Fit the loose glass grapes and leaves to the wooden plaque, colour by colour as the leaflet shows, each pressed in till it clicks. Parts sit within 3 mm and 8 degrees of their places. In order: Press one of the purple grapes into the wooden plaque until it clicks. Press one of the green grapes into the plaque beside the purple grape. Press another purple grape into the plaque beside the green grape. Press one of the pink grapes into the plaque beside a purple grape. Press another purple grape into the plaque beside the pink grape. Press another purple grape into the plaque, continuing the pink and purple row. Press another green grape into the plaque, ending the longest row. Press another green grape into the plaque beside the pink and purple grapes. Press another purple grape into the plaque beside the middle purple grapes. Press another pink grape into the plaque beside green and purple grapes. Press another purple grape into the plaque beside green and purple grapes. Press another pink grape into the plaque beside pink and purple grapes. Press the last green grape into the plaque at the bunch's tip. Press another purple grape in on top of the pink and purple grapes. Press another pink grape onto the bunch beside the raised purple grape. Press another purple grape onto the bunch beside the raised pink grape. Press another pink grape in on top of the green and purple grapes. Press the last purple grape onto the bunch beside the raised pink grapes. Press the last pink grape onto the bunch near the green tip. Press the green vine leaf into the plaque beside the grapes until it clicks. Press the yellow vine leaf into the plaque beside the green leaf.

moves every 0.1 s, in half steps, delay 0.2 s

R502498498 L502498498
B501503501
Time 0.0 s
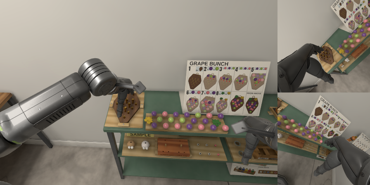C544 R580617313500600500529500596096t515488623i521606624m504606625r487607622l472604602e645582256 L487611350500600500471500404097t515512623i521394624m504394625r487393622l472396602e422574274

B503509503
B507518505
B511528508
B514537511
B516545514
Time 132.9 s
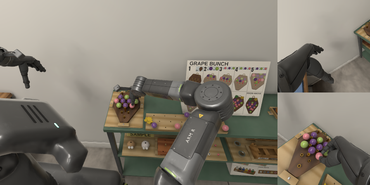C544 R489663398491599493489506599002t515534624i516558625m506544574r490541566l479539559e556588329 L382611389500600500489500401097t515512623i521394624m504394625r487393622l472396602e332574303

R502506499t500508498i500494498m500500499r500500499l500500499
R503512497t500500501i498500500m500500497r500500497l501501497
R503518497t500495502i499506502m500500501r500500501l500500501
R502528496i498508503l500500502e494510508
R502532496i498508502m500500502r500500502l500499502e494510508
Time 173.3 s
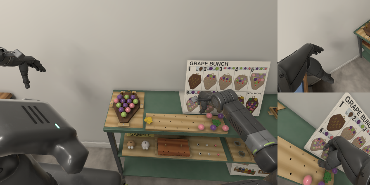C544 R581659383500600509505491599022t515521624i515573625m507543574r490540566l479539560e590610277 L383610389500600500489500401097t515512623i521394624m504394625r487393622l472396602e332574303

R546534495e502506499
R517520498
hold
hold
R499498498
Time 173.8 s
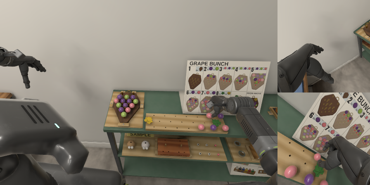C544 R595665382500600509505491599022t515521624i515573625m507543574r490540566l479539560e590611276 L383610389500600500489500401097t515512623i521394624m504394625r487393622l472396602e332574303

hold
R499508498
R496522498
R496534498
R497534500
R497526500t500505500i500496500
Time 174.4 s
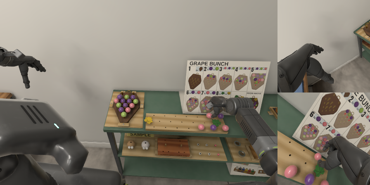C544 R595667382500600509505491599022t515521624i515573625m507543574r490540566l479539560e590612276 L383610389500600500489500401097t515512623i521394624m504394625r487393622l472396602e332574303

R499516498t500511500i500490500
Rt500511500i501489500
Rt501503500i501497500l500500499
Rt501504499i501497499m500500497r500500497l500500497
hold
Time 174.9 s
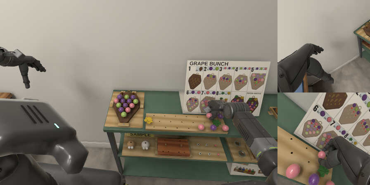C544 R595673382500600509505491599014t515526625i515568626m507543574r490540566l479539560e590613277 L383610389500600500489500401097t515512623i521394624m504394625r487393622l472396602e332574303

Rt500508498i500492498m500500497r500500497
Rm500500497r500500497l500500498
hold
R497498500m500500497r500501497l501501498
R496498501
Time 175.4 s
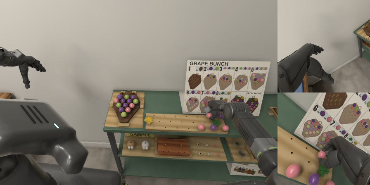C544 R595673381500600509505491599013t515527624i515568625m507543570r490540562l479539556e590613277 L383610389500600500489500401097t515512623i521394624m504394625r487393622l472396602e332574303

hold
R497498500i501492499m499501499r500501499l500501499
hold
hold
R499488498
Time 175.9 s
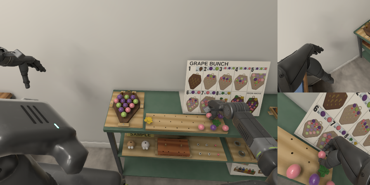C544 R594673382500600509505491599013t515527624i515568626m506544567r490542559l479541554e590613277 L383610389500600500489500401097t515512623i521394624m504394625r487393622l472396602e332574303

R499478498
R496466501
R490460501
R473450502
R452446502
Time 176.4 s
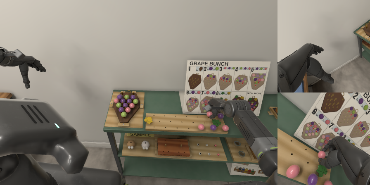C544 R594669382500600509505491599014t515527624i515568626m506544566r490542559l479541554e590612276 L383610389500600500489500401097t515512623i521394624m504394625r487393622l472396602e332574303

R420446506
R395454507e496480514 Le502500499
R377466508e494472524
R373476509e493472532
R373482509
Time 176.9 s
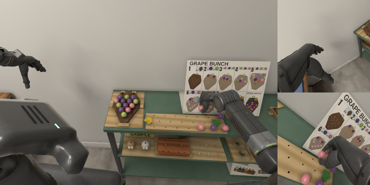C544 R577657383500600509505491599014t515527624i515568626m506544566r490542559l479541554e590610277 L383610389500600500489500401097t515512623i521394624m504394625r487393622l472396602e332574303

R373484509
R373484509
R372484508e475462566
R374486511e466460577
R374484514e459456581
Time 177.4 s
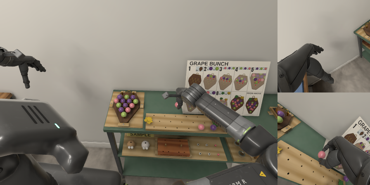C544 R546653385501600509505491599014t515527624i515568626m506544566r490542559l479541554e587603288 L383610389500600500489500401097t515512623i521394624m504394625r487393622l472396602e332574303

R377486520
R378488524
R380490535
R382492541e420470593
R386494551e410474591
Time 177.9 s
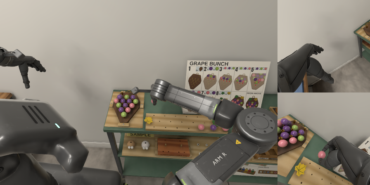C544 R516650390501600509505491599014t515527624i515568626m506544566r490542559l479541554e576594308 L382610389500600500489500401097t515512623i521394624m504394625r487393622l472396602e332574303

R388494557501502502500e403482587
R392498562e399490579
R402502558t502507499
R426508546
R451512529
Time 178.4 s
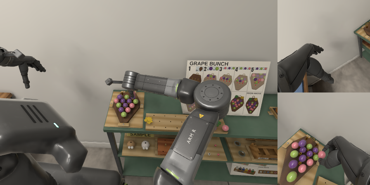C544 R488650404500600508506492599014t515527624i515568626m506544566r490542559l479541554e554589330 L382611389500600500489500401097t515512623i521394624m504394625r487393622l472396602e332573303

R479508513
hold
R503498500
hold
R502498499t499507498
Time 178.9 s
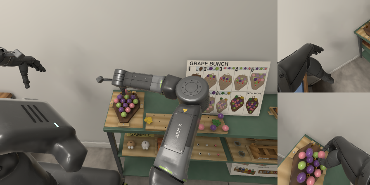C544 R479652410500600509506491599014t516527625i515568626m506544566r490542559l479541554e543590337 L382610389500600500489500401097t515512623i521394624m504394625r487393622l472396602e332574303

hold
hold
R505496496
hold
R505496496
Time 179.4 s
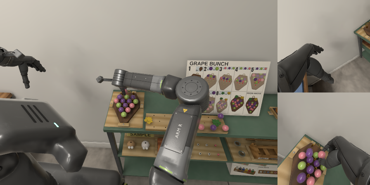C544 R479652410500600509506491599014t515527624i515568626m506544566r490542559l479541554e543591337 L382611389500600500489500401097t515512623i521394624m504394625r487393622l472396602e332574303

hold
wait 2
R503520497
R504540499
R504546499
R503534500
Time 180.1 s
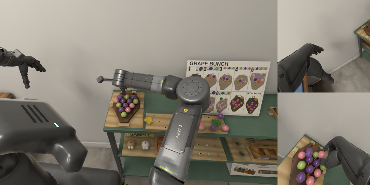C544 R479653409500600509506491599014t515527624i515568626m506544566r490542559l479541554e544591337 L382610389500600500489500401097t515512623i521394624m504394625r487393622l472396602e332574303

R500524497e494506505
R502520496e495506504
hold
hold
R502498499
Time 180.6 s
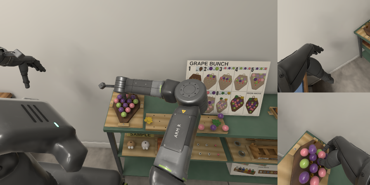C544 R480662410500600509506491599014t515527624i515568626m506544566r490542559l479541554e543595339 L382610389500600500489500401097t515512623i521394624m504394625r487393622l472396602e332573303

hold
hold
R502506499t502516496i503483495l500499500
R502514499t504529490i506470488
R502522499t506541481i508460479m500500499r500500499l500500499
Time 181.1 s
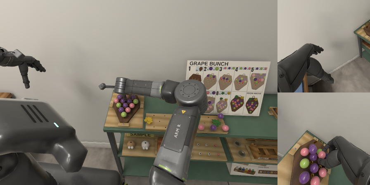C544 R480663410500600509506491599014t515527624i515568626m506544566r490542559l479541554e543595339 L382611389500600500489500401097t515512623i521394624m504394625r487393622l472396602e332574303

R502528496499500498500m500500498r500501498l500501498
R502528496m500501497
Rr499501498
Rt505540481l500500499
hold
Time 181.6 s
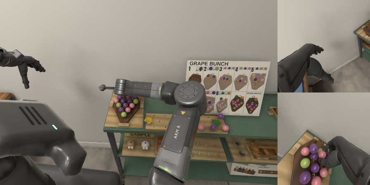C544 R480664409500600510506490599012t515529624i515567625m506544564r490543557l478541552e543597339 L382610389500600500489500401097t515512623i521394624m504394625r487393622l472396602e332573303

hold
R503512500t503521493i504478493
R503500500t501500500i500499500
R503496500t500499500i500501500
R503492497t500499500i500502500
R505470496t500499500i500502500e505480493
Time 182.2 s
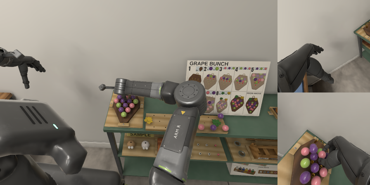C544 R480664410501600509506491599014t515527624i515568625m506545563r489543556l478541551e543597339 L382611389500600500489500401097t515512623i521394624m504394625r487393622l472396602e332574303

R512448490t500499500i500502500e511468485 Le502496499
R542442472t500494500i500504500m500499504r500498503l501498502e541468467
R576458450t500495500i500502500m500500506r501497504l501498505e573474447
R598476439m500500506r501498506l501498505
R607490434m500500506l500500503
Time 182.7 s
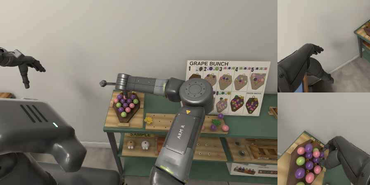C544 R484655406501600509506491599020t515523624i515572625m506544565r490542558l478540552e546592336 L382611389501600500489500401097t515512623i521394624m504394625r487393622l472396602e332573303

R609500437m500499504r500499503l500500502
R612500443m500499504r500500502l500500502e588516413
R613502453i500501500m500500502r500500502e580520409
R616502460r500500502l501500502e572524406
R621506469m500500501e563528405
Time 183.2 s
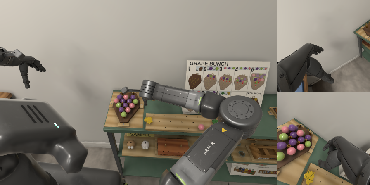C544 R511654392501600509506491599022t514521624i515572625m506543573r490540564l478539558e569592317 L382610389500600500489500401097t515512623i521394624m504394625r487393622l472396602e332573303

R622504476i500499500r500500501
R623504483i500499500
R624504488500498500500
R626506489
R623506489e520530438
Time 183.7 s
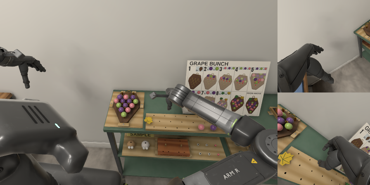C544 R540655386500600509506491599022t514521624i515573625m506543574r490540566l479539559e584600295 L382610389500600500489500401097t515512623i521394624m504394625r487393622l472396602e332573303

R624506490e514522446
R623506492
R623506492
R621506490
R623506489
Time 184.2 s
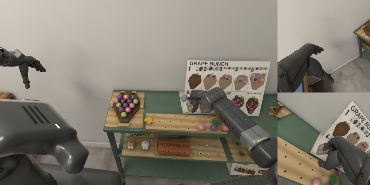C544 R571657383500600509505491599022t514521624i515573625m506543574r491540566l479539559e589607280 L383610389500600500489500401097t515512623i521394624m504394625r487393622l472396602e332573303

R621506490
R618512490
R611520491e499500508
R581528493e498500513
R547530496e501500510
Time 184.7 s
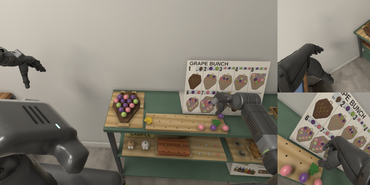C544 R601660381500600509505491599022t514521624i515573625m506543574r491540566l479539559e590611276 L383610389500600500489500401097t515512623i521394624m504394625r487393622l472396602e332573303

R520522499
R506506500
hold
R499498498
R499498498
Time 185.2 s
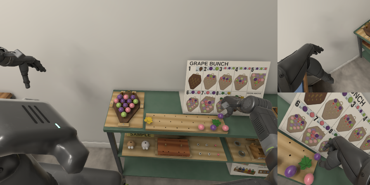C544 R610665381500600509505491599022t514521624i515573625m506543574r491540566l479539559e590611278 L383610389500600500489500401097t515512623i521394624m504394625r487393622l472396602e332573303

R499508498
R497522500
R497534500
R496536501
R497526500t501505500i500495500
R497512500t500511500i500489500
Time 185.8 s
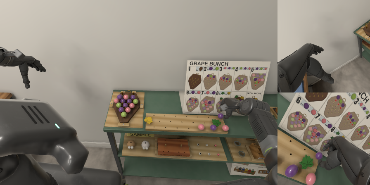C544 R610669381500600509505491599022t514521624i515573625m506543574r491540566l479539559e590612278 L383610389500600500489500401097t515512623i521394624m504394625r487393622l472396602e332573303

R499504498t500503500i500497500
Rt501505499i501495499m500500497r500501498l500500498
Rr500500497
Rt501507499i501493499m500500497l500500497
Rt500506499m500500497r500500497
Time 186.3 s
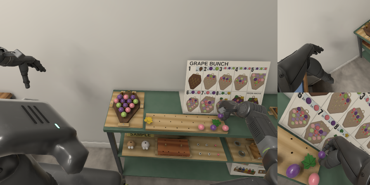C544 R610673381500600509505491599015t515526624i515568626m506543574r491540565l479539559e590613279 L383610389500600500489500401097t515512623i521394624m504394625r487393622l472396602e332573303

Rm500500497l500500498
Rm500500497r499501498l500501498
R497498500m500500497r499501498
R496498501
hold
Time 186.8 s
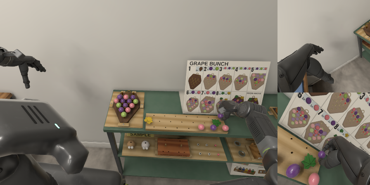C544 R610673381500600509505491599014t515527624i516568626m506544568r490540561l479539555e590613279 L383610389500600500489500401097t515512623i521394624m504394625r487393622l472396602e332573303

hold
hold
R497488500
R497476500
R496466501
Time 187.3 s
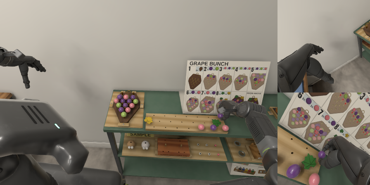C544 R609673381500600509505491599014t515527624i516568626m506544566r490541560l478540554e590613279 L383610389500600500489500401097t515512623i521394624m504394625r487393622l472396602e332573303

R490462501
R474454501
R454446502
R423446503
R399454506t502506499m500501500r500501499l500501499e498488491
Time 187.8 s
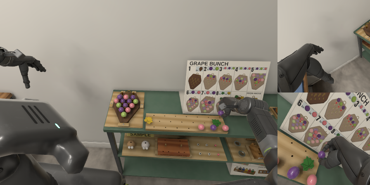C544 R607666381500600509505491599014t515527624i516568626m506544566r490541560l478540554e590612278 L383610389500600500489500401097t515512623i521394624m504394625r487393622l472396602e332573303

R385466507e499486498 Le498504501
R377478508e498484510
R377486508e496486520
R377484508e495484528
R380488508e492478536
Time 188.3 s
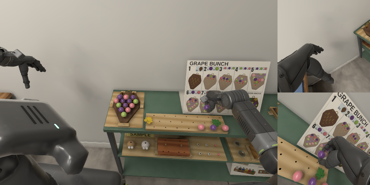C544 R584656382501600509505491599014t516527624i516568626m506544566r490542559l478541553e590609276 L383611389500600500489500401097t515512623i521394624m504394625r487393622l472396602e332574303

R380488508e488472545
R379488507e485468550
R376486507
R380486508
R379486510
